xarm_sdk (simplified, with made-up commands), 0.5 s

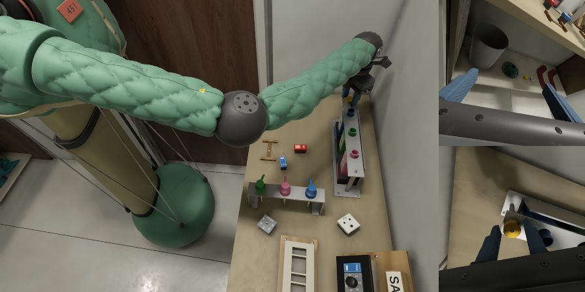R 918 36 945, 0 0 -100, 44 -90 0, 38. L 397 130 756, 79 -43 -44, -31 -89 33, 110. Base. Camera 640 -683 1693, -19 57 -80, 98 8 -17
right.set_servo_cartesian([917.5, 35.7, 945.2, 180.0, 0.3, 25.9])
right.set_gripper_position(296)
left.set_servo_cartesian([397.1, 130.3, 755.7, 143.6, -56.7, 12.6])
left.set_gripper_position(850)
base.move(0.0, 0.0, 0.0)

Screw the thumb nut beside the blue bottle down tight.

right.set_servo_cartesian([918.0, 35.5, 944.8, 180.0, 0.4, 20.4])
right.set_gripper_position(121)
left.set_servo_cartesian([397.0, 130.4, 755.7, 143.7, -56.7, 12.5])
base.move(0.0, 0.2, 0.0)
